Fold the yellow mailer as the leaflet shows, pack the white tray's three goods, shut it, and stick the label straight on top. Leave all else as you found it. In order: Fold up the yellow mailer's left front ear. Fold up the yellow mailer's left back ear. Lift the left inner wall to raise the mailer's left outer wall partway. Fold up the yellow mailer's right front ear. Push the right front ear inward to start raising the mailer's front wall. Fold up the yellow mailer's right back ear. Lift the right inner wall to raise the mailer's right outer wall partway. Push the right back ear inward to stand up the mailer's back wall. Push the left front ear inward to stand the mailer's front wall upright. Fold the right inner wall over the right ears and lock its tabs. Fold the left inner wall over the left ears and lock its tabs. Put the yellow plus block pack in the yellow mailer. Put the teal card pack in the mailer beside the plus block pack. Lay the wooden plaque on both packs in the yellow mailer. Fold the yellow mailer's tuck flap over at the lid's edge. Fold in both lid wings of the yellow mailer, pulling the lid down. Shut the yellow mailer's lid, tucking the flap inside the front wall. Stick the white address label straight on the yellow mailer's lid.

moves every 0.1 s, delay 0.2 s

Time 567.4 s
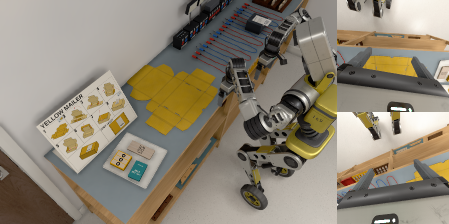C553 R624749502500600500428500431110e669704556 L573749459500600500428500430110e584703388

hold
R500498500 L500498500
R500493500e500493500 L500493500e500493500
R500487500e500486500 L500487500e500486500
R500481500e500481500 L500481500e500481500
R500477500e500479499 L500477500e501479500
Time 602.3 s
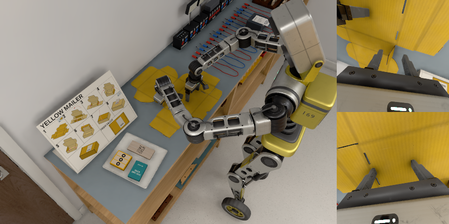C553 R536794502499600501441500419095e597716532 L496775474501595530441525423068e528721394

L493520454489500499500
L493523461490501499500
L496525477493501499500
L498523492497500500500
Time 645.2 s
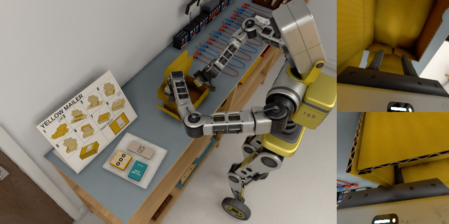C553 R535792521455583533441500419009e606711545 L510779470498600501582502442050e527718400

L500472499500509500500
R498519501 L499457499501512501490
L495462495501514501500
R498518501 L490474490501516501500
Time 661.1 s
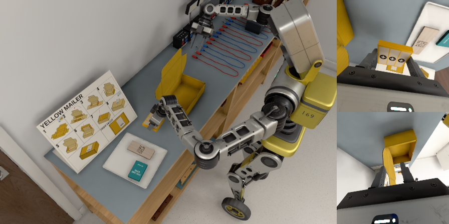C553 R537744542467575443586500449040e627701560 L486767438467593518453500412077e535709363

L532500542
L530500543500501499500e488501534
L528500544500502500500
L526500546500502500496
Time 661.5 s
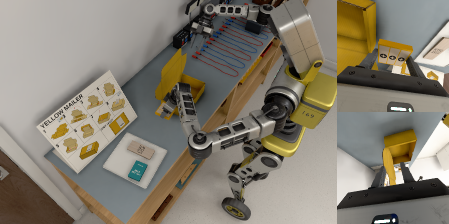C553 R537744542467575443586500449040e627701560 L498767454467593518452500412077e531711373

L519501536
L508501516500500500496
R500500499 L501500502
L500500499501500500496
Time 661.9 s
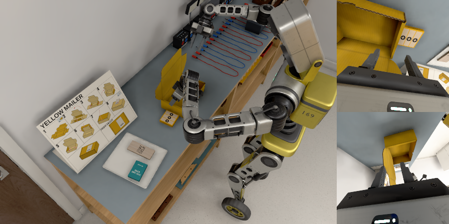C553 R537744542467575443586500449040e627701560 L510767473468593518450500413067e527712390

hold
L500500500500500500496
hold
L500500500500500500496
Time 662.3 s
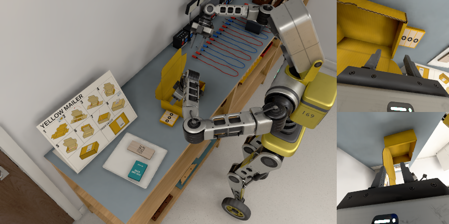C553 R537744542467575443586500449040e627701560 L510767473467593519450500413059e527713390

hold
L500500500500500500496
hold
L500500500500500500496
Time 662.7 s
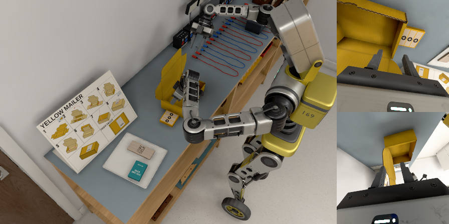C553 R537744542467575443586500449040e627701560 L510767473467593519451500413051e527713390

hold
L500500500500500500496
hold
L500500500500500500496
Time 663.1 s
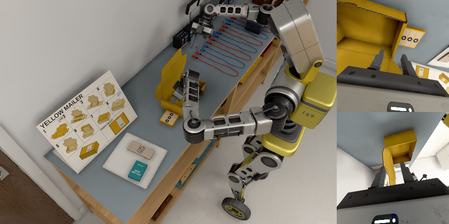C553 R537744542467575443586500449040e627701560 L510767473467593519451500413043e527713390

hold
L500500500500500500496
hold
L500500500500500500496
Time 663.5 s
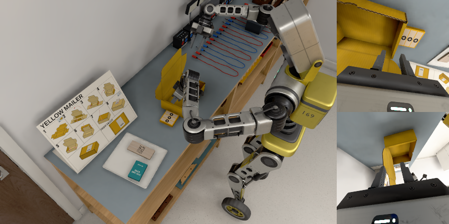C553 R537744542467575443586500449040e627701560 L510767473467593519451500413035e527713390

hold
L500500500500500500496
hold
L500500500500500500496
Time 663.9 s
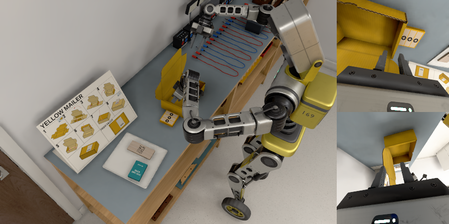C553 R537744542467575443586500449040e627701560 L510767473467593519451500413031e527713390

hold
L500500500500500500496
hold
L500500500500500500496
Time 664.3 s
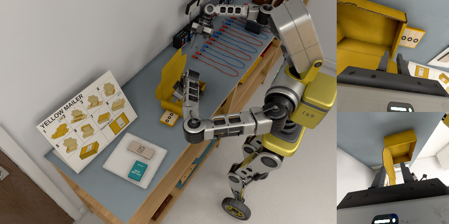C553 R537744542467575443586500449040e627701560 L510767473467593519451500413019e527713390

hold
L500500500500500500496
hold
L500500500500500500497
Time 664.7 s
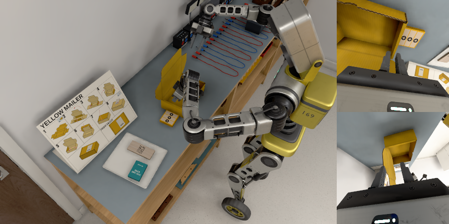C553 R537744542467575443586500449040e627701560 L510767473467593519451500413011e527713390

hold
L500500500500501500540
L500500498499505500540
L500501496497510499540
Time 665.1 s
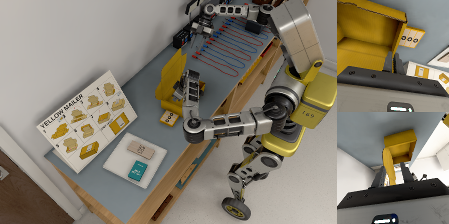C553 R537744542467575443586500449040e627701560 L510767473467593519450500413006e527713390

L499501495496514499540
L499501494496517499540
L499501494495518498516
L499500493495517498500
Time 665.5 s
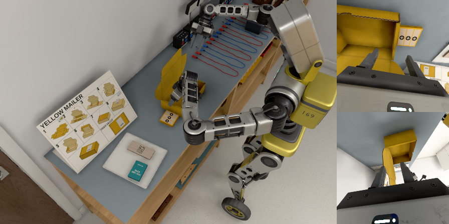C553 R537744542467575443586500449040e627701560 L509767471471594520437497423087e527712389

L499500493495517499500
L499501494495517499500
L499501494495517498500
L499501493495517498500
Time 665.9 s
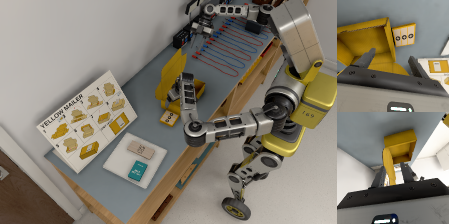C553 R537744542467575443586500449040e627701560 L509767468479596519418494443092e527711386

L499500493496518499500
L499501493496518499500
L499501493495517499500e500496498
L499501493495517499500e499493502
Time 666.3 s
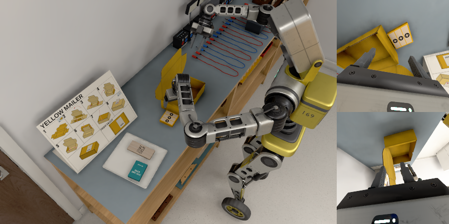C553 R537744542467575443586500449040e627701560 L509768465486597517406492467092e527711385

L499502494495517499500e500497500
L498503495495517499500e500501502
L497506495495518498500e499501505
L496507496495518498500
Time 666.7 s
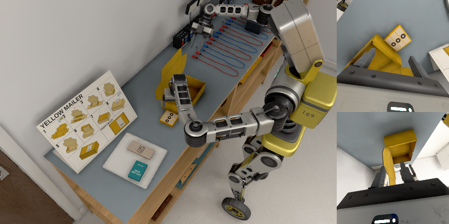C553 R537744542467575443586500449040e627701560 L508768462491599514401492490092e527709384

L495508497495517499500
L494510497495517499500
L494512498495517499500
L494512498496517499500
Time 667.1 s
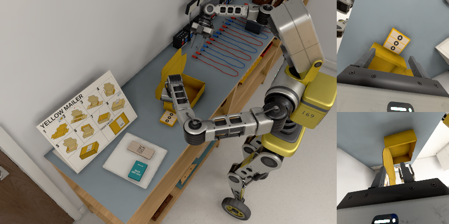C553 R537744542467575443586500449040e627701560 L506772461497600507402495520092e527710387

L495510499496515499500
L495508499497512499500
L497505499498508499500
L499502499499503500500
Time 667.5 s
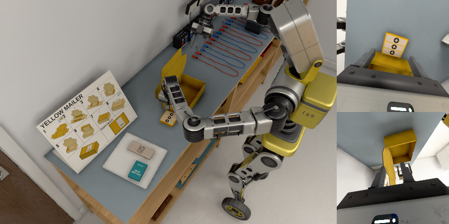C553 R537744542467575443586500449040e627701560 L504776460499600502409499541092e526712391

hold
hold
L499509500
L499519500
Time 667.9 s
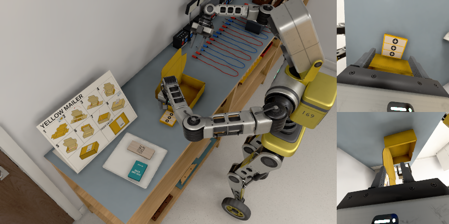C553 R537744542467575443586500449040e627701560 L503777460500600500412500547092e526712392

L499529500
L499533500e502512504
L500528500e501509505
L500519500
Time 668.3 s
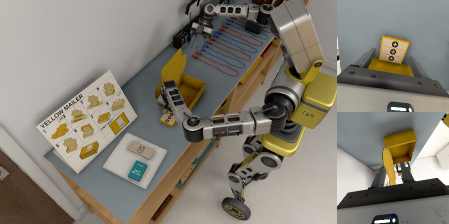C553 R537744542467575443586500449040e627701560 L503787460500600500412500547092e527716393

L500510500
hold
hold
L500499500500500500496
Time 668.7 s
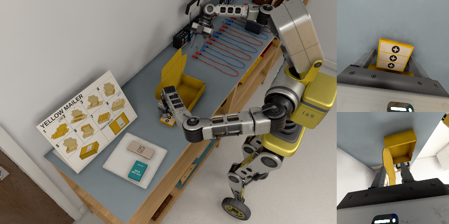C553 R537744542467575443586500449040e627701560 L503794460500600500412500547092e527719395

hold
L500500500500500500496
hold
L500500500500500500496
hold
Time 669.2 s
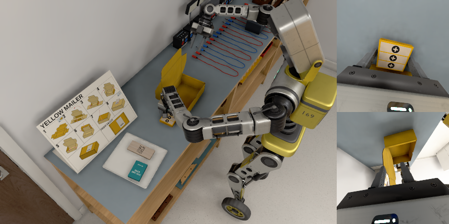C553 R537744542467575443586500449040e627701560 L503794460500600500412500547085e527719395

L500500500500500500496
hold
L500500500500500500496
hold
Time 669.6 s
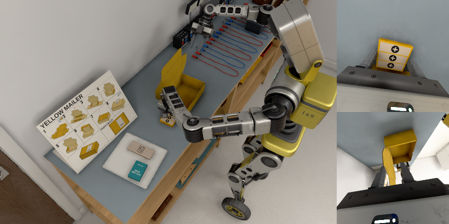C553 R537744542467575443586500449040e627701560 L503794460500600500412500547077e527719395

L500498500
L500488500
L499475499
L499462499
L500455500
L506458510
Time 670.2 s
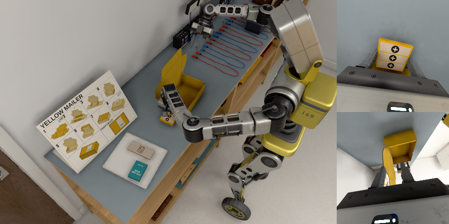C553 R537744542467575443586500449040e627701560 L503789459500600500412500547077e527717394

L513467521500501500500e498485513
L521482533500502500500e498489526
L525494540500502500500
L527500543500502500500
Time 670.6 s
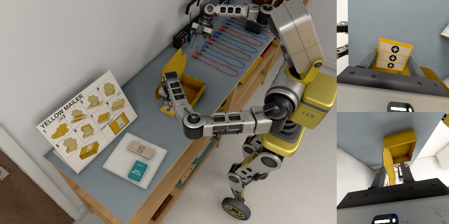C553 R537744542467575443586500449040e627701560 L505771464500600500412500548077e526710395

L525501541
L518510528500501500500
L509516515
L503513505
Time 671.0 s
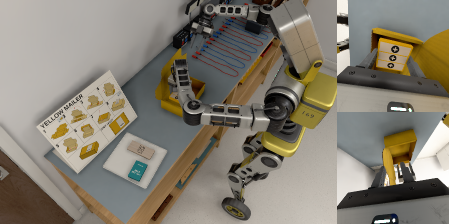C553 R537744542467575443586500449040e627701560 L516770481500600500413500550077e527709410

hold
hold
hold
L500510500
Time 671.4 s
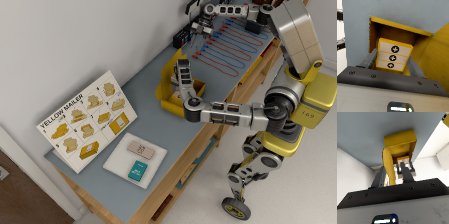C553 R537744542467575443586500449040e627701560 L519775485500600500414500550077e528712414

L500522500
L501533499
L500537499e503514503
L500531499e503511504
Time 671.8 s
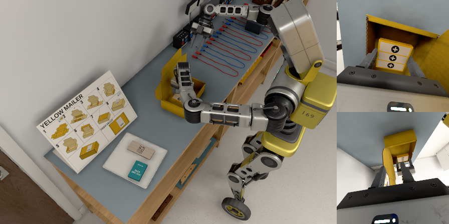C553 R537744542467575443586500449040e627701560 L519779485500600500414500550077e528714415

L500520500501500500512
L500510500
hold
hold
